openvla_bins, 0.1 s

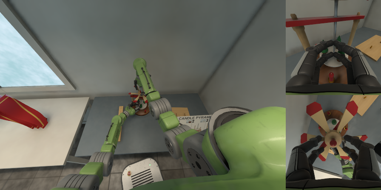R -17 -37 803, 0 63 78, 54 66 -53, 56, tips 19 -37 147, 18 35 146, -18 36 147, -18 -36 146. L -45 83 903, 59 -48 65, 80 47 -38, 0, tips 18 6 146, 18 -7 146, -18 -6 146, -18 7 146. Base. Camera 860, 0 -63 -78

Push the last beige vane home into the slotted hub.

128 129 129 128 128 128 122 128 128 128 128 128 128 128 128 128 128 128 128 128 128 128 128 128 128 0 128 128 128 128 128 128 128 128 128 128 128 128 128 128 128
